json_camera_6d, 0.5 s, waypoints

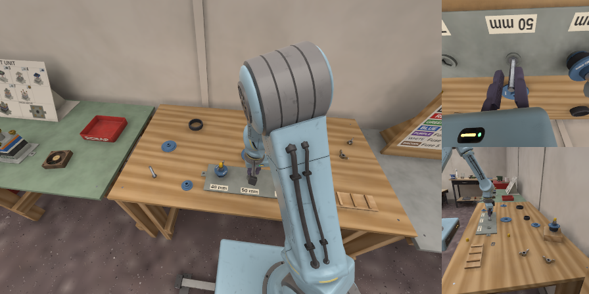R 115 95 707, 0 66 75, -100 5 -4, 20. Base. Camera 653, 0 -66 -76
{"arm": {"position": [0.115, 0.095, 0.707], "rotation": [0.064, 0.752, -0.656, -0.998, 0.047, -0.044], "gripper": 0.020}, "base": [0.000, 0.000, 0.000]}

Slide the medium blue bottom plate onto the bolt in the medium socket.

{"arm": {"position": [0.093, 0.065, 0.667], "rotation": [0.116, 0.749, -0.652, -0.993, 0.086, -0.078], "gripper": 0.029}, "base": [0.000, 0.000, 0.000]}
